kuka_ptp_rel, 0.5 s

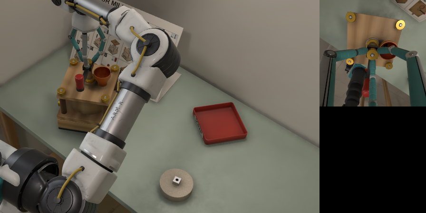R joints 127 6 -101 89 120 -84 169, 561 119 262, 0 0 -100, 0 -100 0, 24, tips 0 -19 199, 16 9 199, -16 9 199. Torso joints 258. Camera -316 -581 1272, 61 29 -74, 50 -86 7

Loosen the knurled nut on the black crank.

PTP_REL {A1 -4.14, A2 1.05, A3 5.14, A4 0.40, A5 -4.40, A6 -4.11, A7 -35.67}
GRIP(7.2)
SET_thumb({thumb_x 0.0, thumb_y 7.5, thumb_z -2.5})
SET_index({index_x -7.7, index_y -5.4, index_z -3.5})
SET_middle({middle_x 7.9, middle_y -5.3, middle_z -3.5})
